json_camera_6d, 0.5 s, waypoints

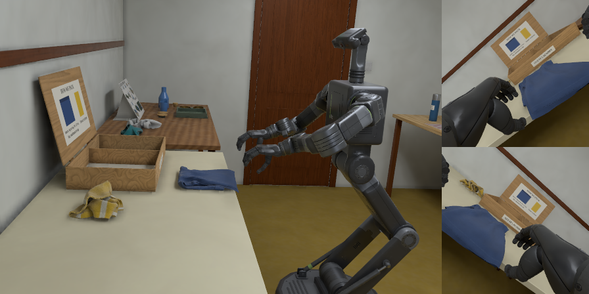R 118 20 2115, -53 84 12, -83 -48 -28, 50, tips 15 14 124, 21 79 126, 4 79 125, -13 80 122, -28 82 109. L 133 82 1870, -54 81 22, 84 53 9, 50, tips 15 -15 124, 21 -79 125, 4 -79 125, -13 -80 122, -28 -82 109. Base. Camera 1447, 5 -97 -24
{"right": {"position": [0.118, 0.020, 2.115], "rotation": [0.180, 0.244, -0.953, -0.829, -0.483, -0.280], "gripper": 0.050, "thumb": [0.015, 0.014, 0.124], "index": [0.021, 0.079, 0.126], "middle": [0.004, 0.079, 0.125], "ring": [-0.013, 0.080, 0.122], "little": [-0.028, 0.082, 0.109]}, "left": {"position": [0.133, 0.082, 1.870], "rotation": [0.047, -0.234, 0.971, 0.843, 0.531, 0.087], "gripper": 0.050, "thumb": [0.015, -0.015, 0.124], "index": [0.021, -0.079, 0.125], "middle": [0.004, -0.079, 0.125], "ring": [-0.013, -0.080, 0.122], "little": [-0.028, -0.082, 0.109]}, "base": [0.000, 0.000, 0.000]}

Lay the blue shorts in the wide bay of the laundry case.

{"right": {"position": [0.090, 0.124, 2.128], "rotation": [0.170, 0.244, -0.955, -0.664, -0.688, -0.294], "gripper": 0.050, "thumb": [0.015, 0.014, 0.124], "index": [0.021, 0.079, 0.126], "middle": [0.004, 0.079, 0.125], "ring": [-0.013, 0.080, 0.122], "little": [-0.028, 0.082, 0.109]}, "left": {"position": [0.104, 0.179, 1.910], "rotation": [0.036, -0.239, 0.970, 0.671, 0.725, 0.153], "gripper": 0.050, "thumb": [0.015, -0.014, 0.124], "index": [0.021, -0.079, 0.125], "middle": [0.004, -0.080, 0.125], "ring": [-0.013, -0.080, 0.122], "little": [-0.028, -0.082, 0.109]}, "base": [0.000, 0.000, 0.000]}
